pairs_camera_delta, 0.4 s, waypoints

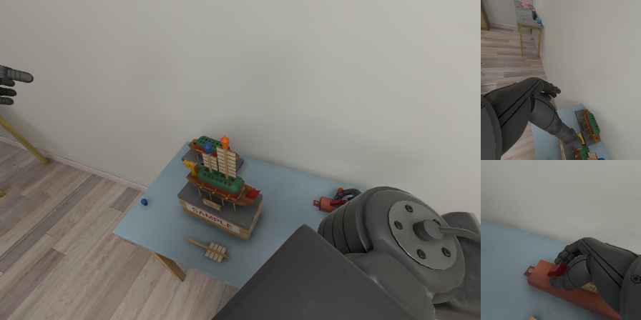R 350 152 707, -53 41 74, 35 -69 64, 23, tips 13 22 105, 20 57 105, 5 57 105, -8 34 56, -18 32 50. L -316 -109 274, 53 -6 84, 84 9 -53, 81, tips 13 10 103, 18 -89 104, 3 -90 105, -11 -90 102, -24 -88 86. Base. Head -42 47. Camera 669, 0 -68 -73

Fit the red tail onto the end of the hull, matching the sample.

R: position x=+1 y=+1 z=+0 rotation rx=+0.1 ry=-0.7 rz=-0.1 grip=-15 thumb thumb_x=+0 thumb_y=+8 thumb_z=+0 index index_x=+0 index_y=-8 index_z=+0 middle middle_x=+0 middle_y=-8 middle_z=+0 ring ring_x=-1 ring_y=+0 ring_z=+0 little little_x=+1 little_y=+0 little_z=-1 | L: position x=+0 y=+0 z=+0 rotation rx=+0.1 ry=+0.0 rz=+0.0 | base forward=+0 left=-1 turn_left=+0.1
